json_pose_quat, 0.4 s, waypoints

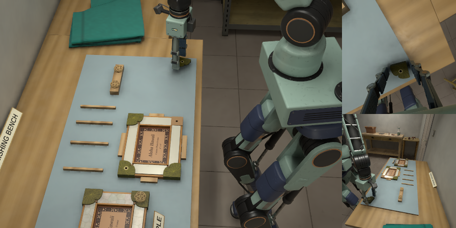R 325 -268 44, 0 0 -100, -42 -91 0, 62. Base. Camera 457 893 1037, -6 -67 -74, -100 10 -1
{"arm": {"position": [0.325, -0.268, 0.044], "rotation": [0.001, 0.977, -0.213, 0.000], "gripper": 0.062}, "base": [0.000, 0.000, 0.000]}

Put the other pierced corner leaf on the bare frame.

{"arm": {"rotation": [0.002, 0.976, -0.216, 0.000], "gripper": 0.041}}
